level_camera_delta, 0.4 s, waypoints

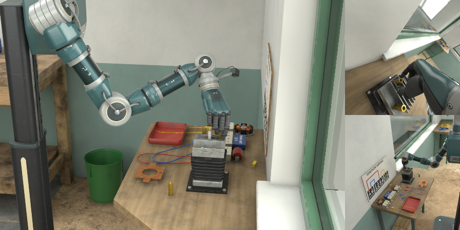R 153 648 1534, 0 100 0, 34 0 -94, 15, tips 14 26 125, 15 68 125, 7 43 74, -10 40 66, -22 39 59. Base. Camera 829, 0 36 93, 100 0 0

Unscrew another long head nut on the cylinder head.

R501502501500499500501t500500500i500499500m500500500r500500500l500500500 B500500500
